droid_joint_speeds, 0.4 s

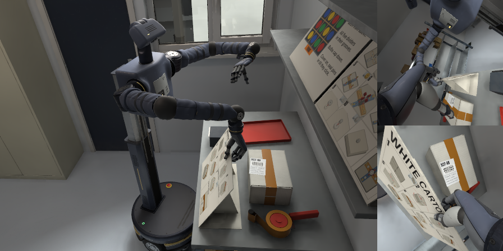R joints 108 27 -123 82 101 -72 8, 554 -198 240, -39 -51 -77, 64 45 -62, 0, tips 16 40 125, 21 55 126, 6 52 125, -12 48 120, -27 49 109. L joints 80 70 -70 91 149 -84 -103, 470 262 393, 21 -52 -83, 49 79 -37, 96, tips 15 12 123, 22 -105 124, 4 -106 125, -12 -107 122, -28 -103 103. Torso joints 842. Base. Camera 852 -1106 1095, -39 72 -57, 90 42 -8

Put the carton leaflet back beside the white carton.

[0.00, 0.00, 0.00, 0.00, 0.00, 0.00, 0.00, 0.80, -0.002, -0.041, -0.001, 0.000, 0.034, -0.001, 0.001, 0.035, 0.002, 0.000, 0.036, 0.002, -0.001, 0.042, 0.001, 0.00, 0.00, 0.00, 0.00, 0.00, 0.00, 0.00, 0.00, 0.000, 0.000, 0.000, 0.000, 0.000, 0.000, 0.000, 0.000, 0.000, 0.000, 0.000, 0.000, 0.000, 0.000, 0.000, 0.000, 0.000, 0.000, 0.000]
